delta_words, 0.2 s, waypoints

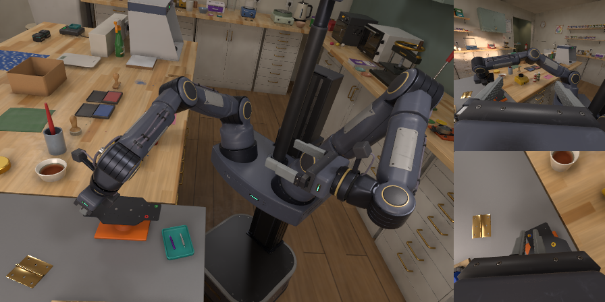R -283 613 522, -48 87 15, 31 0 95, 15. L 185 361 512, -74 7 67, 67 3 74, 110. Camera 702, 8 59 81, 99 -14 0

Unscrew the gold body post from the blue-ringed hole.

R down 1 cw 10 close 15 L right 0 tipaway 0
